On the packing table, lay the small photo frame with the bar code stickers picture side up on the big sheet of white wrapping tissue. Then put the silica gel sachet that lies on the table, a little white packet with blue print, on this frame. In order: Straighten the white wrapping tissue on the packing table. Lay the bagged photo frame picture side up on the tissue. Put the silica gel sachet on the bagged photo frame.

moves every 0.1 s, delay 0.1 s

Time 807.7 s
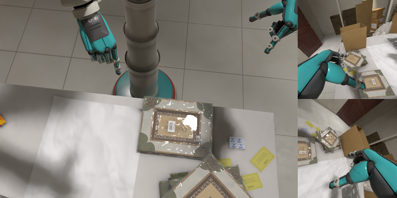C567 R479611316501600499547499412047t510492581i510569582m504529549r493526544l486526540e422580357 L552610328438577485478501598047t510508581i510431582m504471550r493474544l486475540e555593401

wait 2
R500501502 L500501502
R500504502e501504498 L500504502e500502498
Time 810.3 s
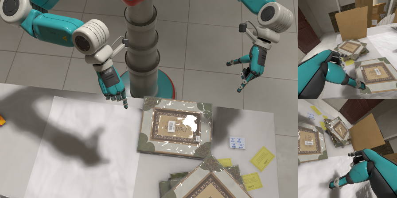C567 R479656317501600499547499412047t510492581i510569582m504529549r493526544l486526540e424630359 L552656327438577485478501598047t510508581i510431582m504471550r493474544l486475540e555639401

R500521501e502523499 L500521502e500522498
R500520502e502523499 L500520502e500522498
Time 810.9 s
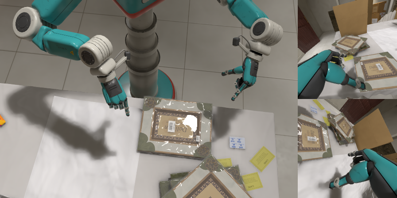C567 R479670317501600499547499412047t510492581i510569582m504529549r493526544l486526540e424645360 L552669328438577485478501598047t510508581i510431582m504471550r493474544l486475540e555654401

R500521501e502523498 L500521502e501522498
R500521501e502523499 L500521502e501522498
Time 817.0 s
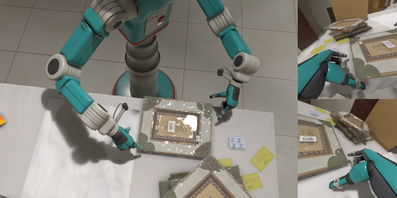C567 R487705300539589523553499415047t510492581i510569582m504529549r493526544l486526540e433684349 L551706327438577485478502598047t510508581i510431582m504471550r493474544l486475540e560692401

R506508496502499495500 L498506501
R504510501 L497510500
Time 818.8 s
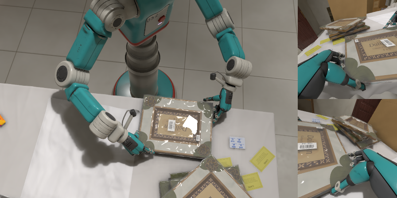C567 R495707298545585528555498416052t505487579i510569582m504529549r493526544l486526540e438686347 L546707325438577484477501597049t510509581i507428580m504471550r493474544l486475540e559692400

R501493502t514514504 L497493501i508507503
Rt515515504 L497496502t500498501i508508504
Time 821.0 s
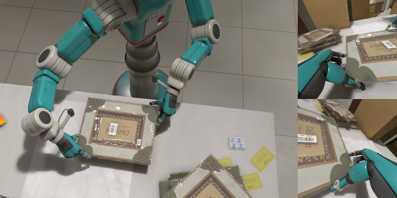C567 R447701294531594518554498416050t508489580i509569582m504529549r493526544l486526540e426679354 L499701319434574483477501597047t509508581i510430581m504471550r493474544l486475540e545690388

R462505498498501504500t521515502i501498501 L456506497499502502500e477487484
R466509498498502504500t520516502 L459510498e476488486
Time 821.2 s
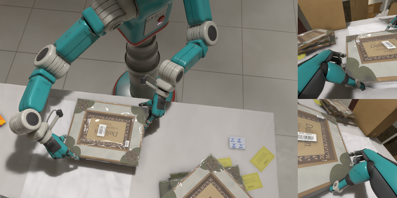C567 R438702293527595515554498416050t509488579i509569582m504529549r493526544l486526540e426677353 L491702318434573484478501597047t509508581i510430582m504471550r493474544l486475540e541688385

R473513499498502504500t520517502 L467513499t502494502i508510503e478490489
R482516501t520518503 L476515500t502493502e483492492
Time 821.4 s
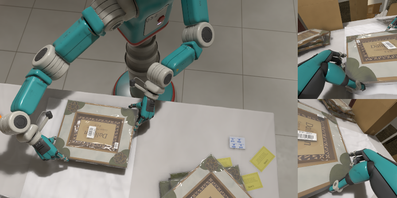C567 R429705292525596514554498416051t510488580i510569582m504529549r493526544l486526540e426674350 L482705317433572483477501597048t510508580i510430582m504471550r493474544l486475540e535685381

R491514501i501498501 L484513501e487495496
R498510502t519519503 L491509502e492496497
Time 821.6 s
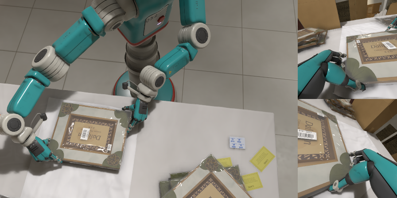C567 R426707292523596513554498416051t510489580i510569582m504529549r493526544l486526540e427673350 L479708316433572483477501597048t510509581i510431582m504471550r493474544l486475540e534684381

R501505502 L494505503t503492502
Rt519518502
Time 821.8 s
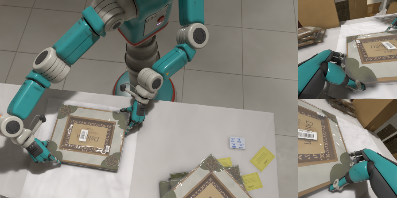C567 R424710292523596513554498416050t509489580i510570582m504529549r493526544l486526540e428673348 L477710316433572483477501597047t510508581i510431582m504471550r493474544l486475540e533684380

Rt518518502 Lt502491502
Ri501497501
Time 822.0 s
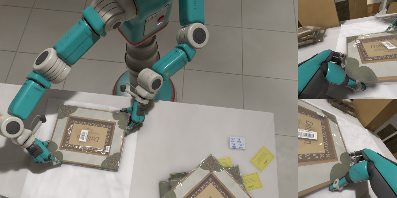C567 R424710292523596513554499416049t509490580i510570582m504529549r493526544l486526540e428673348 L478710316433572483477501597048t511508581i510431582m504471550r493474544l486475540e533684380

Lt501490502
R502500502499501500500 Li508509502
R499499502498501502500t517517502 L496499502t501489502
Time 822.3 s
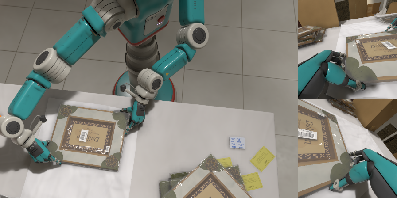C567 R424710292523596513554499416049t509490580i510570582m504529549r493526544l486526540e428673348 L477711316433572483477501597047t511508581i510430582m504471550r493474544l486475540e533684380

R496499501498502503500t517518502 L497499502
R494500499497502504500i501497501 L498499503t501489502
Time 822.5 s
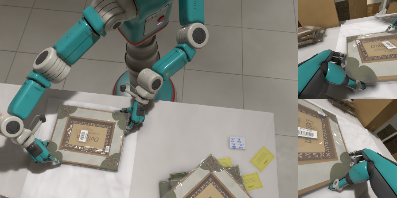C567 R423710292521597512554499416048t511491581i510570582m504529549r493526544l486526540e428673348 L477711316433572483478501597046t511507581i511430582m504471550r493474544l486475540e533684380

R493499497496501505500 L499498503t500488503i507508502
R494496498497501505500t512515501 L503496504i507508502
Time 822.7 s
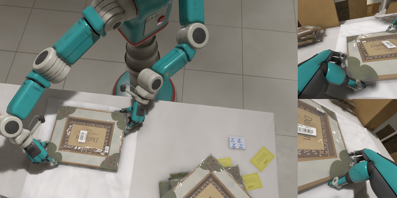C567 R422710291518598510553498415044t515495582i511569582m504529549r493526544l486526540e428672348 L477711316433572484478501597045t512506581i513431582m504471550r493474544l486475540e533684380

R496493499498501504500t509513501 L506492505i505506501
R499487501498501502500t506510501 L508488507t500491501i503504500e513493498
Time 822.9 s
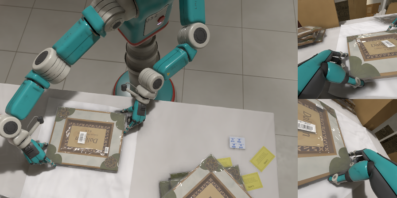C567 R420710290515599508553499415039t519500583i511569582m504529549r493526544l486526540e428672347 L478710317433572484478502598040t511503583i516434583m504471550r493474544l486475540e534684381

R502482503498501502500t504507500i500497500 L508484507t500494501i501501500e515488496
R505479504t499501500i500498500 L509483506t500501500i498496499e514488497
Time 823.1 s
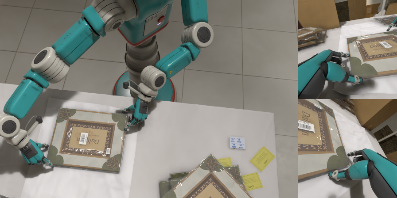C567 R420707289514599507553498415033t523506583i511568582m504529549r493526544l486526540e428671347 L480707318432572484479502598032t511497583i517438584m504471550r493474544l486475540e537683380

R509477503t490489499i499502500 L511484506t499510499i494492498e513491499
R521477501t488486499i499503500 L517484507t499511498i494493498e516495503
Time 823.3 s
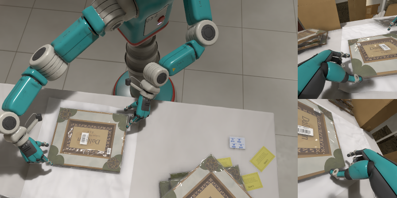C567 R421703289513599506552499415031t522506583i511566582m504529549r493526544l486526540e426671349 L482704319432572484479502598034t511498584i516437584m504471550r493474544l486475540e540681380

R534479501t490488498 L523484509i495495498e521497506
R546484504500503498500i500501500 L530486510500499499500
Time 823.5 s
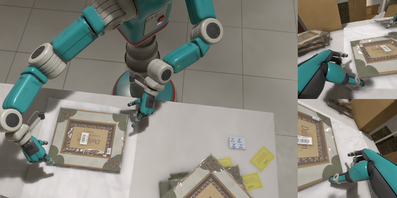C567 R426698289512599506552499415043t514496583i510569582m504529549r493526544l486526540e425671351 L486701320432572484479502598043t510505582i512432582m504471550r493474544l486475540e543680380

R553489506501506496500 L534488511499499498500
R556493509501508494500 L536492513499498497500
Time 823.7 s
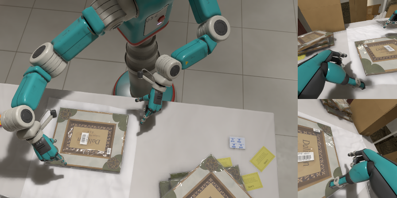C567 R436696289514599506550498413046t511493581i510569582m504529549r493526544l486526540e425673353 L492698322433573484478502598046t510507582i510431582m504471550r493474544l486475540e549679382

R555496512501509494500 L537495514499498496500
R555497515501509494500 L536497516499497496500
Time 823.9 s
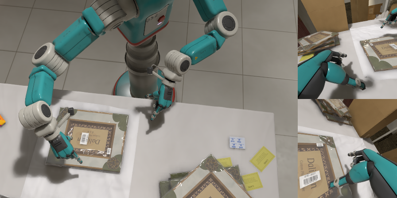C567 R448695291518598506544497410047t510492581i510569582m504529549r493526544l486526540e425676354 L500697324435574482477503597046t510507581i510431582m504471550r493474544l486475540e555678385

R554497517501509494500 L535498518499497496500
R554498517501509494500 L535499519500498496500e526494522
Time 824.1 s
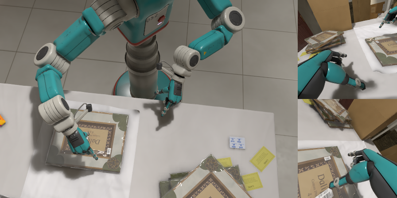C567 R459694294522597505538496408047t510492581i510569582m504529549r493526544l486526540e425678355 L508696327438576480475505597047t510508581i510431582m504471550r493474544l486475540e561678389

R554498518501510494500e503495491 L535499520500498497500e525492524
R554498518501510494500e504488485 L534499520499497497500e522493526
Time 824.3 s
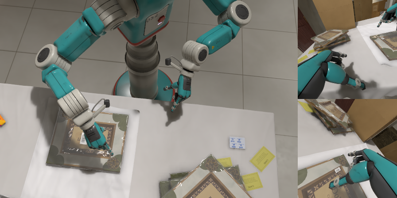C567 R470694297526596504532496405047t510492581i510569582m504529549r493526544l486526540e426679355 L515696331440577479474506596046t510507581i510431582m504471550r493474544l486475540e566677394

R553499517501509494500 L533499520499497496500
R546499514501507494500 L528499518499498497500
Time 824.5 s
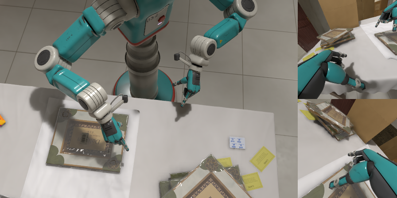C567 R482694301530595503525495403047t510492581i510569582m504529549r493526544l486526540e427676352 L522696335442579477472507596046t510507581i510431582m504471550r493474544l486475540e571676400

R537500510501507495500e513484477 L523499516499499498500
R532501509502507496500e521505481 L521500514500499498500
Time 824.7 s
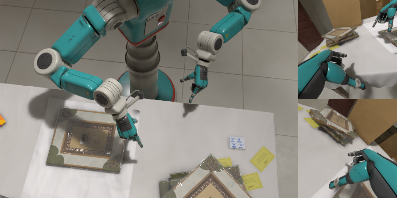C567 R491694303534594502521495402047t510492581i510569582m504529549r493526544l486526540e428672347 L528696338444579476470508595046t510507581i510431582m504471550r493474544l486475540e575675405

R538501509502507496500e536529482 L525500516500498497500
R549500509501508495500e552539482 L530500519499498496500
